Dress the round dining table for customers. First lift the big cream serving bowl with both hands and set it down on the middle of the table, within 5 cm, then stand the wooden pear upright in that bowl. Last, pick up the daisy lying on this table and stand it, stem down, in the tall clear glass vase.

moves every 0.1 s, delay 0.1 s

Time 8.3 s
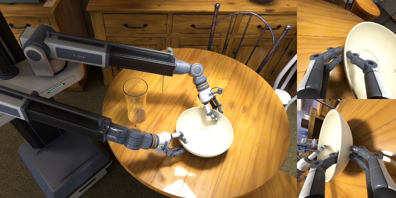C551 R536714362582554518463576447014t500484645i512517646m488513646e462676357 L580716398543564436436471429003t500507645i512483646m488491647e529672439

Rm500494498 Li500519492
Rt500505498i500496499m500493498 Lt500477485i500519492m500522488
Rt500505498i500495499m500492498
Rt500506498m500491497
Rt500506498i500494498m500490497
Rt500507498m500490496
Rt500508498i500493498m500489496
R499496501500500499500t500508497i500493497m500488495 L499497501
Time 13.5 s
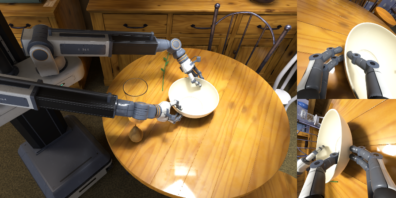C551 R536714406574556538477574437012t500486643i512516645m488515646e467675383 L569715452559563449457471414007t500510644i512482645m488489646e508671478

Ri500507501 Lt500513501i500491501m500488500
Rt500495502 Li500497501
Li500502500
Rm500501500 Lt500502500i500503500
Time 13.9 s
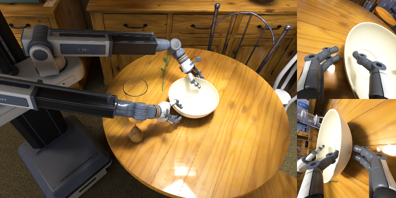C551 R536714406574555539477574437031t500475645i512524646m488524647e466676383 L568715452559563449457471414033t500524645i512473646m488476646e508671478

Lt500501500
R499498500
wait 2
R495491499502500498500t500492500i500508500m500508500 L497491505t500507500i500494500m500493500
R490482496t500491500i500509500m500509500 L494482511t500505500i500496500m500495500
R484472486 L487468516t500512500i500488500m500488500
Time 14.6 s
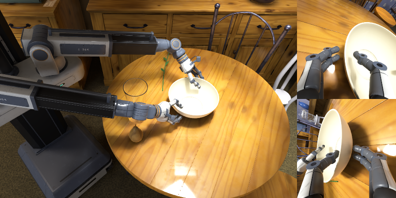C551 R536714406574555539477574437032t500475645i512524646m488524647e465675383 L568715452559563449457471414033t500526645i512475646m488475646e508670478

R480467476 L481457516501499501500t500517500i500482500m500483500
R477468465499498499500 L474453502502497502500t500523500i500476500m500476500
R477472458497496498500 L469455484504496503500t500521500i500479500m500479500
R479478458495495497500 L467464466506494505500
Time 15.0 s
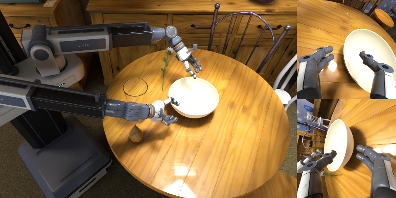C551 R529703399575553539479576438049t500466645i512533646m488533647e457665375 L563701459559564451459471413065t500542646i512459647m488460647e500656481

R482483463495494496500 L467473455507492506500
R485486469495494496500 L469480449506491505500
R487487472495494496500 L469484447506492505500
R488488475495495496500 L469487446506493505500m500499500
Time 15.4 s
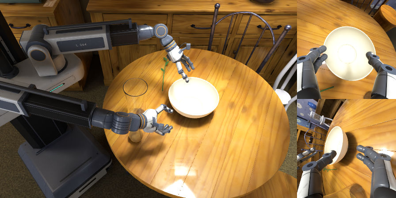C551 R521694382574552542487572432049t500466645i512533646m488533647e451659360 L549688443559572463470477408098t500559646i512443647m488443647e486643460

R488489477496495497500 L468490446506493504500
R488489478496495497500 L467493446505493504500
R488488479496495497500 L466494447505493503500
R488488480496496497500 L465496448505493503500
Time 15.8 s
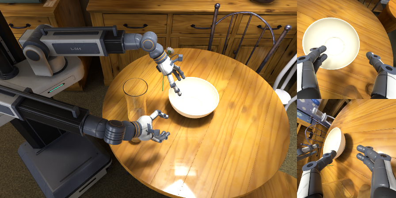C551 R515689370573551544498567426049t500466645i512533646m488533647e447656351 L534683418557579477483484403099t500559646i512443647m488442647e474637436

R488488480496496497500 L463498450504494503500
R489488481496495497500 L461500451504494503500
R488488480495495497500 L458502453505493503500
R488488480495495497500 L456505456505493504500
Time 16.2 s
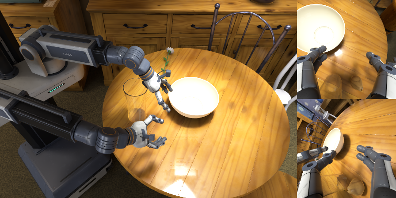C551 R510685362573551546506562422049t500466645i512533646m488533647e443652343 L518683396556582488493491401099t500559646i512443647m488442647e461635414

R487487479496495497500 L454507459505493504500
R487487478496495497500 L452510462506492503500
R485487476495494496500 L450513466506492503500
R484486475495494496500 L448517473505492503500
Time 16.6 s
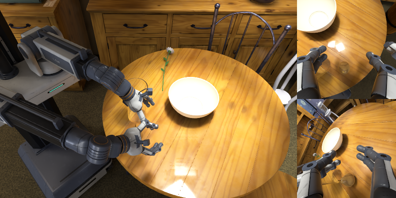C551 R506681354572551548513557419049t500466645i512533646m488533647e439648334 L502685380553585499502498400099t500559646i512443647m488442647e447636394

R483486473495494497500 L448521480505492503500
R483486471496495498500 L454524488505493502500
R483485471497497498500 L463526495503495502500
R485486475 L477523501
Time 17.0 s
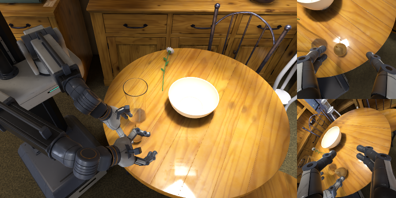C551 R499675343570551550523550417049t500466645i512533646m488533647e434644323 L480694370550586513514506401099t500559646i512443647m488442647e433643382

R488488481 L490518503
R493493489 L497509502
hold
hold
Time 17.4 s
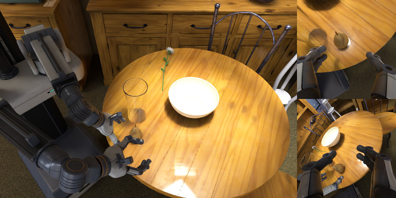C551 R493670333570551551525548416049t500466645i512533646m488533647e430640316 L472703370548586516517508402099t500559646i512443647m488442647e428649382

hold
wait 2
L500500501
R500499501
hold
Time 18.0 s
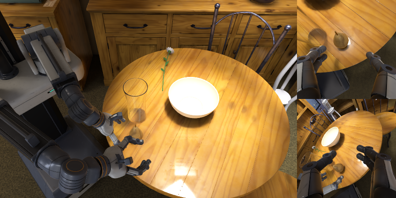C551 R493670333570551550525548416049t500466645i512533646m488533647e430640316 L472704370548586515517508402099t500559646i512443647m488442647e428649382

hold
hold
L506499509500498500500t500495500i500505500m500505500
L512501516500496500500
L516510519500495500500i500505500m500505500
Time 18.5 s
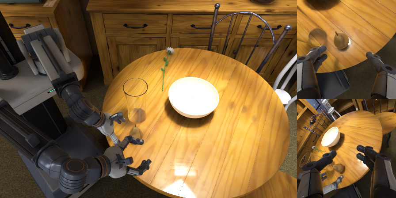C551 R494670333570551551525548416049t500466645i512533646m488533647e430640316 L472704370548586516517508402099t500559646i512443647m488442647e429649382

L517519517500495500500t500494500i500505500m500507500
L516526513500496500500t500491500i500505500m500505500
L513529509t500492500i500505500m500505500
L511530506t500499500i500505500m500505500
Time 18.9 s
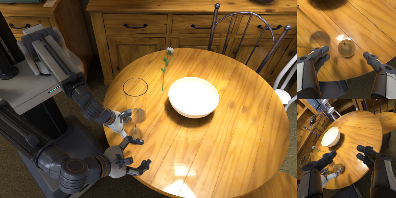C551 R494670333570551550525548416049t500466645i512533646m488533647e430640316 L479710378546587519524508403085t500552646i512449646m488450647e436655386

L510528505t500501500i500505500
L508522504t500500499m500503500
L505515503t500497500
L502507502500500500500t500499500i500502500m500502500
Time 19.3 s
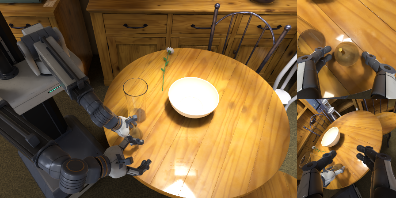C551 R494670333570551550525548416049t500466645i512533646m488533647e430640316 L485724380546587520525508404075t500548646i512456646m488455646e440665387

Lt500494500i500506500m500506500
Lt500499500i500501500m500502500
Lt500491500i500507500m500507500
Lt500495500i500505500m500505500
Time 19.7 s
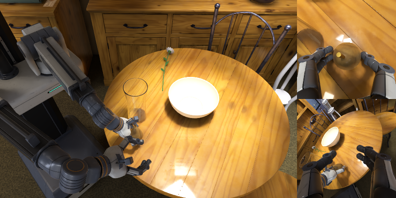C551 R494670333570551550525548416049t500466645i512533646m488533647e430640316 L485726381546587520525508404067t500544645i512459646m488459647e441666387

Lt500495500i500505500m500505500
Lt500499500i500501500m500501500
Lt500487498i500509499m500509499
Lt500476495i500518497m500518497
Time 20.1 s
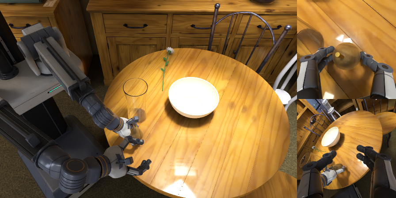C551 R494670333570551550525548416049t500466645i512533646m488533647e430640316 L485726381546587520525508404060t500540646i512463647m488462647e441666387

Lt500469491i500523495m500524495
hold
Lt500470491i500525494m500526494
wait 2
L500490500
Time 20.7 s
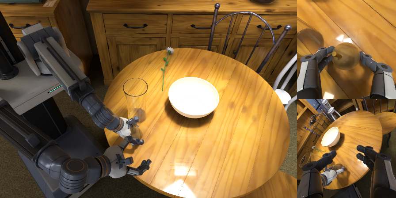C551 R494670333570551550525548416049t500466645i512533646m488533647e430640316 L485726381546587520525508404056t500537645i512464647m488463647e441666387

L503481500
L511472501
L521467501500501500500
L534466503500503500500
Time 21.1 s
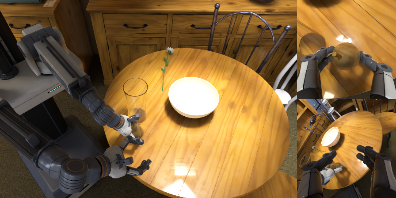C551 R494670333570551551525548416049t500466645i512533646m488533647e430640316 L487719381546587519525508404056t500537645i512464647m488463647e442661387

L545468507500506500500
L550470513500510500500
L550471519500512499500
L546473528500513499500
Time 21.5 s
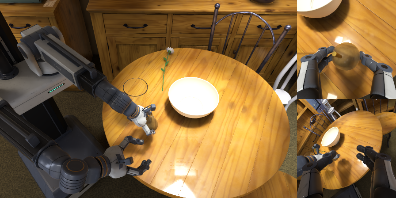C551 R494670333570551551525548416049t500466645i512533646m488533647e430640316 L505706383547587515516509402056t500537645i512464647m488463647e457651390

R499498501 L542475536500514499500
L538478543500514499500
L535483547500513499500
L534492548500512499500
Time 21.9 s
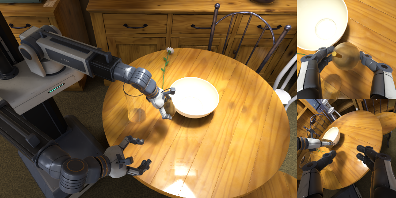C551 R494670333570551551525548416049t500466645i512533646m488533647e430640316 L525696397549587506497509400056t500537645i512464647m488463647e472643405

L536501547500512499500
L537512543500510500500
L537522538500507500500
L534529529500504499500
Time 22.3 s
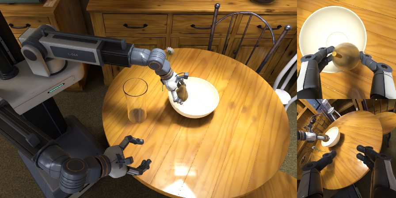C551 R494670333570551550525548416049t500466645i512533646m488533647e430640316 L540697417550587497480508402056t500537645i512464647m488463647e485644425

L528532521500502499500
L519532514
L512530508
L505524503
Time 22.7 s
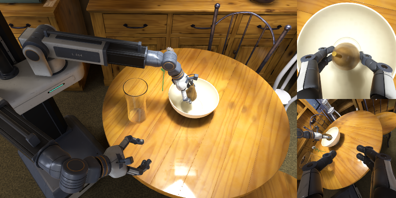C551 R494670333570551550525548416049t500466645i512533646m488533647e430640316 L553711427550587495476508403056t500537645i512464647m488463647e498655433

L501517502
L500508501
hold
hold
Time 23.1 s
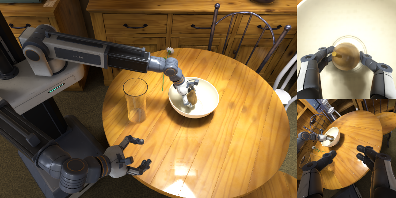C551 R494670333570551550525548416049t500466645i512533646m488533647e430640316 L555719428550587495476508403056t500537645i512464647m488463647e500662434

hold
hold
hold
L498497500
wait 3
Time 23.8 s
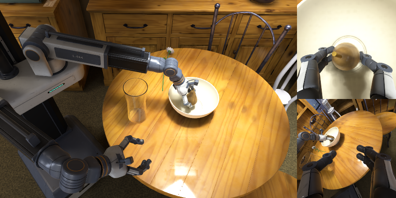C551 R494670333570551550525548416049t500466645i512533646m488533647e430640316 L555719428550587495476508403056t500537645i512464647m488463647e499662434

L499502500
L499505500
L499506500
L499505500
L499504500
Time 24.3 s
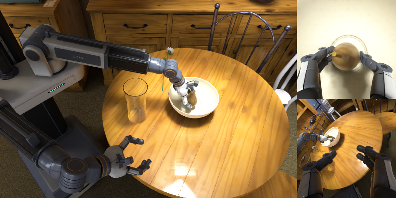C551 R494670333570551550525548416049t500466645i512533646m488533647e430640316 L555721428550587495476508403056t500537645i512464647m488463647e500664434

L499502500
L498501500
Lt500477495i500519496m500520496
Lt500492499i500507499m500507499
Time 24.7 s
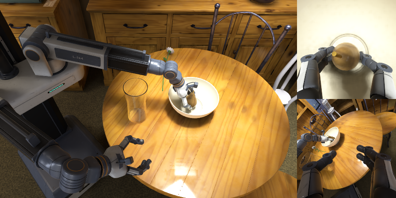C551 R494670333570551550525548416049t500466645i512533646m488533647e430640316 L555723428550587495476508403056t500537645i512464647m488463647e500666434

L500498500t500501500i500499500m500499500
Lt500502500i500498500m500498500
Lt500503500i500497500m500497500
Lt500503500i500496500m500496500
